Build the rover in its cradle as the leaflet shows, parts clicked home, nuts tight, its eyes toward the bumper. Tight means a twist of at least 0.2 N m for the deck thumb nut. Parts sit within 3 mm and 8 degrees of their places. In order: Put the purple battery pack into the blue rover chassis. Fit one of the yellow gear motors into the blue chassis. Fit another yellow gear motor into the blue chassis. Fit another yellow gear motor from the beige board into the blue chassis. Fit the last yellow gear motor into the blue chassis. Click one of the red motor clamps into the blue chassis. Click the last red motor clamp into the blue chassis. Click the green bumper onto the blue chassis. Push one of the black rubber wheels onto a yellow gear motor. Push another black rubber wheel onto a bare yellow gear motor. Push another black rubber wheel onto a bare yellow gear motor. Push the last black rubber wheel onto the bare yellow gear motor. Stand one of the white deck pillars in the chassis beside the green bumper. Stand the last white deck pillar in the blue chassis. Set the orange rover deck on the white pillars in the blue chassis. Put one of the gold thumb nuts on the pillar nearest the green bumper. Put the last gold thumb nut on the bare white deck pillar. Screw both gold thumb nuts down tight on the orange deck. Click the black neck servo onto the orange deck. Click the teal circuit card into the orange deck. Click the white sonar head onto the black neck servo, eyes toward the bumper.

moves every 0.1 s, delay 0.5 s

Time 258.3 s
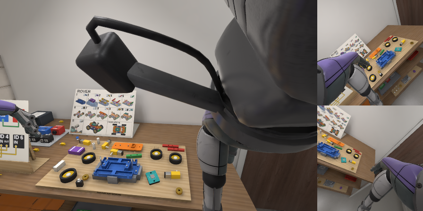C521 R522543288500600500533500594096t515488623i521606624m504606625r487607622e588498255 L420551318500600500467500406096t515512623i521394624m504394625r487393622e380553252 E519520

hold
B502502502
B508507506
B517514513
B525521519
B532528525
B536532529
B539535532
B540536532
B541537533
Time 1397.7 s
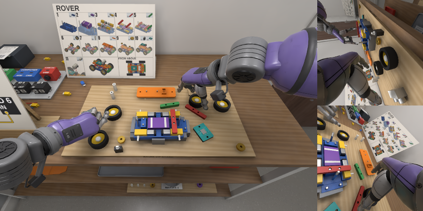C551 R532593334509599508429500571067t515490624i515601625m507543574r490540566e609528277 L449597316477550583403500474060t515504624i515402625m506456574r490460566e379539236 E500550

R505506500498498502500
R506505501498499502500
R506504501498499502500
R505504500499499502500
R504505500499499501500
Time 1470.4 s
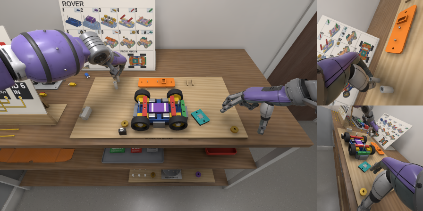C551 R568596314488598487428500570096t516488623i523606624m506606625r490540566e628534242 L457604378470594517451500413002t515466624i516443625m507455565r490458558e417541290 E500550

R500500500m500488500 L516474488500496500500e499484502
Rt500510500i501491500m500488500 L529475479500493500500
Rt500510500i501490500m500488500 L538477472500491500500
Rt500514500i500488500m500488500 L541479470500490500500
Rt500512500i500489500m500488500 L541480469499489500500
Rt500510500i500489500m500488500 L543479468499489500500e523487511
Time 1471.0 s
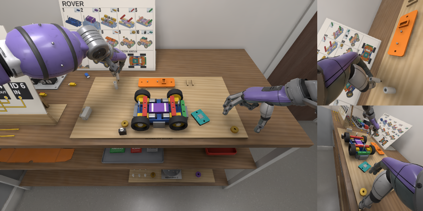C551 R568596314488598487428500570080t515500625i523593626m506598625r490540566e628534242 L458598377470594517452500412002t515466624i516443625m507455565r490458558e416539290 E500550

Rt500502500i500495500m500493500 L542479469499490500500e527486512
Rt500502500i500496500m500495500 L543479468500490501500e531488512
Rt500503500m500497500 L542480468499490501500e536489512
Rt501507499i499495499m500496499r500500499 L542480469499490500500e537489510
Rt500501500i500499500m500498500r500500501 L542485468499489500500e542491509
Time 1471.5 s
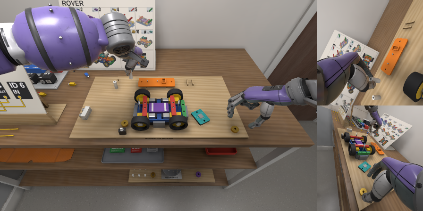C551 R568596314488598487428500570043t515518625i524576626m506578625r490540566e628534242 L480585360468594511469500405002t515466624i516443625m507455565r490458558e423531294 E500550

Rt500501500r500500501 L543490468500489500500e545493507
Rt500499500r500500501 L543501468500490501500
L542509469500490500500e548500502
L531516477500493500500e538500500
Re500498500 L519517486500495500500e525501499
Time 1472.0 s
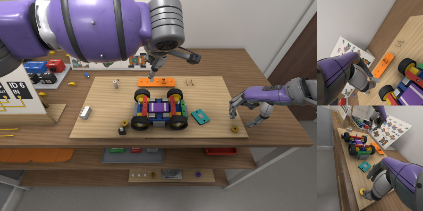C550 R568596314488598488428500570031t515524624i523570625m506571625r490540566e628534242 L502575343467594504487500401002t515466624i516443625m507455565r490458558e441525300 E500550

L507512494
L502505498
hold
hold
hold
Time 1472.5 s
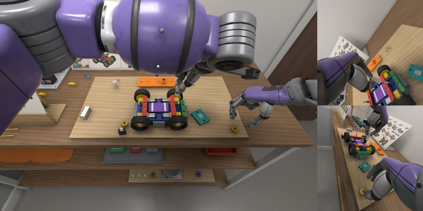C551 R568596314488598487428500570033t515523624i524571626m506571625r490540567e628533242 L520580330466594500502500400002t515466624i516443625m507455565r490458558e461525301 E500550

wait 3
L499502501499500499500
L499504501499500498500
L499505501
L500505500
L500505500
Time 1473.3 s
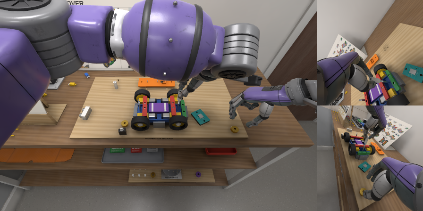C551 R568596314488598488428500570033t515523624i524571626m506571625r490540567e628533242 L520581329466594499503500400002t515466624i516443625m507455565r490458558e462526301 E500550

L500504500
hold
hold
hold
L500508500
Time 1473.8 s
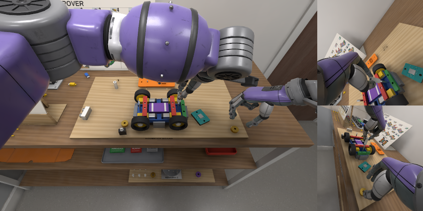C550 R568596314488598488428500570033t515523624i524571626m506571625r490540567e628533242 L520584330468595498503499400002t515466624i516443625m507455565r490458558e461527301 E500550

L500516500
L500521500
L501519500
L501519500
L500517500
L500510500
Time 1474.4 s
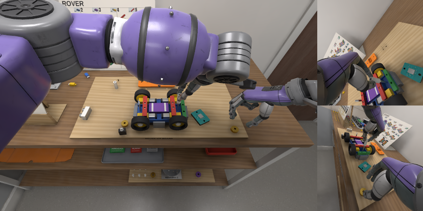C550 R568596314488598488428500570033t515523624i524571626m506571625r490540567e628533242 L520586330468595498503499400002t515466624i516443625m507455565r490458558e461528301 E500550

hold
hold
hold
Lt500497499i500504499
Lt500501500i500501500
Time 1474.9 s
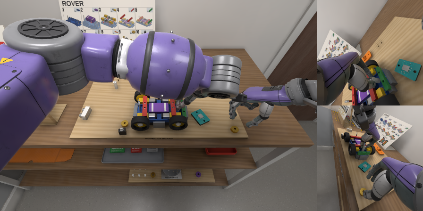C551 R568596314488598487428500570033t515523624i524571626m506571625r490540567e628533242 L520596330468595498503499400002t515466624i516443625m507455565r490458558e462535301 E500550

Li500499500
L500499500t500501500i500498500
Lt500502500i500497500
L500499500t500503500i499497500
L500498500t500503500i499496500m500500501r500500501
L500495500t500501500i499496500m500501505r500501504
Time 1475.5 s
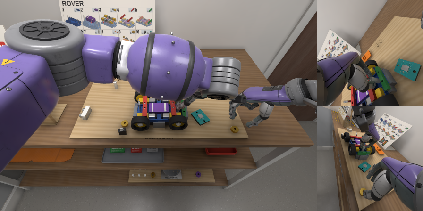C551 R568596314488598488428500570033t515523624i524571626m506571625r490540567e628533242 L520596330468595498503499400004t515468624i516442626m507455565r490458558e462535301 E500550

L499487501r500501505e499489501
L495478503500499499500m499499504r500501505
L481473510501498494500m499499503r500501504
L465475519501496489500t500502500i500498499m500500502r500501503
L452483526502495486500m500500502
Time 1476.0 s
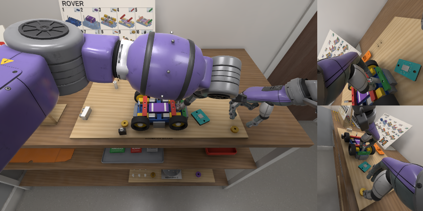C551 R568596314488598487428500570033t515523624i524571626m506571625r490540567e628533242 L520595330468595498503499400010t515471624i515437626m507456567r490458559e462534301 E500550

L448491528502495485500i500498500m500500502r500500501e436499490
L448499528502495485500t500501500e438504485
L448503529502494485500e442508481
L448508527502495486500m500501501e447512478
L448508528503495486500e453512476
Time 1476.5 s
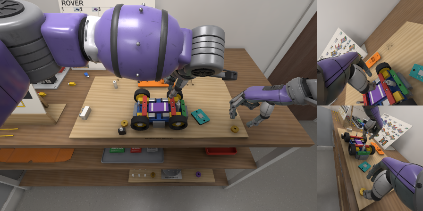C551 R568595314488598488428500570033t515523624i524571626m506571625r490540567e628533242 L508583337480598499507500400012t515472624i515435625m506456572r490460565e445529300 E500550

L448510528503494485500e457513474
L449511528503494485500e463512474
L450515527502495485500
L453518525502495486500
L464520518502496490500
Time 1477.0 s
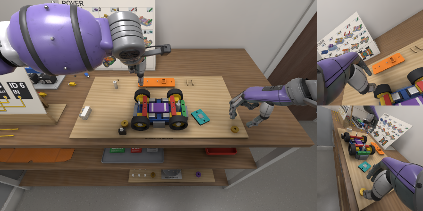C551 R568596314488598487428500570033t515523624i524571626m506571625r490540567e628533242 L482585351507600502517501401013t515473624i515433625m506456574r490460566e416533290 E500550

L478520511502498493500
L490513506
L497505502501499499500
L500500500
hold
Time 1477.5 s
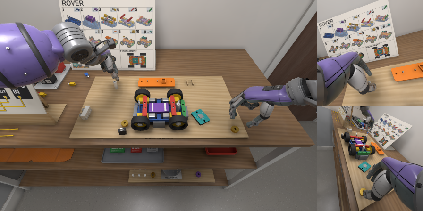C551 R568596314488598488428500570033t515523624i524571626m506571625r490540567e628533242 L459593364530595507526499403013t515473624i515433625m506457574r490460566e402540279 E500550

L500502500
L500508500
L501514500t500498500i500503500
L501517500t500496500i500505500
L500515500i500505500e502503501
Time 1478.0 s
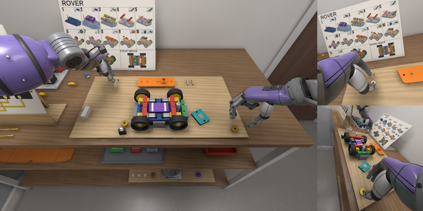C550 R568596314488598488428500570033t515523624i524571626m506571625r490540567e628533242 L456596366533594509527500404013t515473624i515433625m506457574r490460566e401542278 E500550

L500509500t500496500i500506500
Lt500497500i500506500
L500501500t500497500i501506500
Lt500497500i501506500
Lt500499500i500503499
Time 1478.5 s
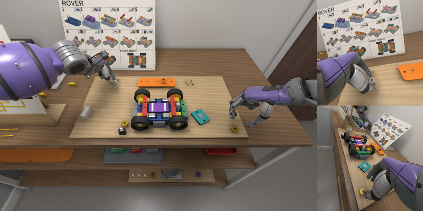C551 R568596314488598488428500570033t515523624i524571626m506571625r490540567e628533242 L456603366533594509527500404008t515470624i515437626m506457574r490460566e402544278 E500550

Lt501495498i501507497m500500498r500500499
L500499500t501493498i501508497m500500497r500500497
L500490499t501491498i501508498m500500497
L502479498500501500500m500500497r500500497
L509473489500502500500t501492498m500500497r500500497
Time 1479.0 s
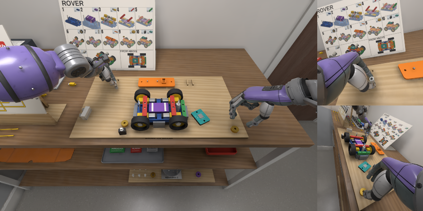C550 R568596314488598488428500570033t515523624i524571626m506571625r490540567e628533242 L456603366533594509527500404003t515467624i516442627m506457574r490460566e402544278 E500550

L518471478500504500500m500500497
L524470470500506500500t501493498m500500497r500500497
L527470467499507500500
L528471466499507500500m500500497r500499498e494486496
L527472467499506500500e496484498
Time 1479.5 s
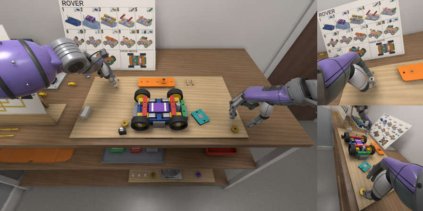C551 R568596314488598487428500570033t515523624i524571626m506571625r490540567e628533242 L458597364533594509526500403002t515466624i516443626m506456570r490460562e401542278 E500550

L528473466500507500500
L528477465499507500500m500499499r500499499
L529489463499507500500
L528502465499507500500
L522514474500506500500
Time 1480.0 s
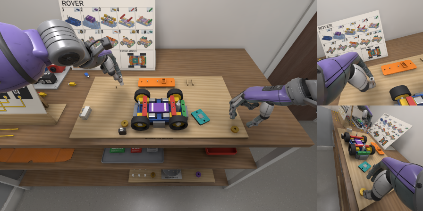C551 R568596314488598487428500570033t515523624i524571626m506571625r490540567e628533242 L470583349533594506516500401002t515467624i516443626m507456566r490459559e398537275 E500550

L512518486
L505513493499501499500
hold
L500500500
hold
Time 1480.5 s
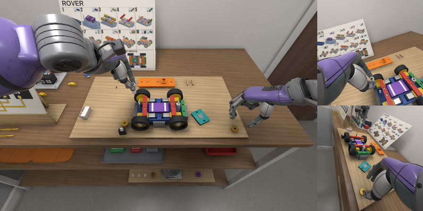C550 R568596314488598487428500570033t515523624i524571626m506571625r490540567e628533242 L485578330534594502504501400002t515467624i516443626m507455565r490458557e399535277 E500550

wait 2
L500501501
L500503501
L500504501501500500500
L500504501
L500505500
L500505500
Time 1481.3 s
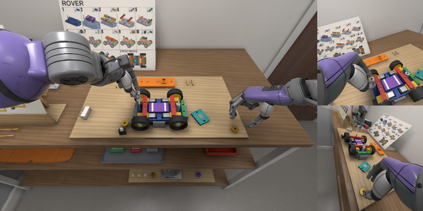C551 R568596314488598488428500570033t515523624i524571626m506571625r490540567e628533242 L486581329535594501503500400002t515467624i516443626m507455565r490458557e399537277 E500550

L500504500
hold
hold
hold
L500507500e498500499
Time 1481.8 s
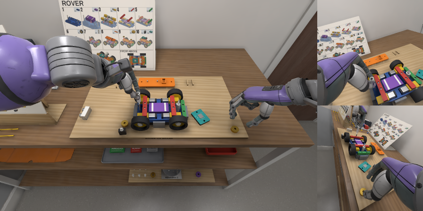C550 R568596314488598488428500570033t515523624i524571626m506571625r490540567e628533242 L486583329535594501503500400002t515467624i516443626m507455565r490458557e399538277 E500550

L500515500e499504499
L500520500e500508499
L500521500
L500520500
L500517500
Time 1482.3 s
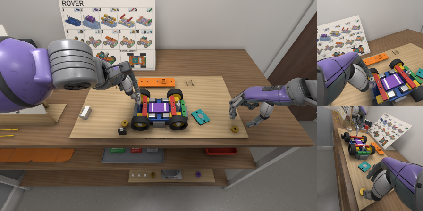C551 R568596314488598488428500570033t515523624i524571626m506571625r490540567e628533242 L486584329535594501503501400002t515467624i516443626m507455565r490458557e399538277 E500550

L500510500
hold
hold
hold
Lt501496499i501504499
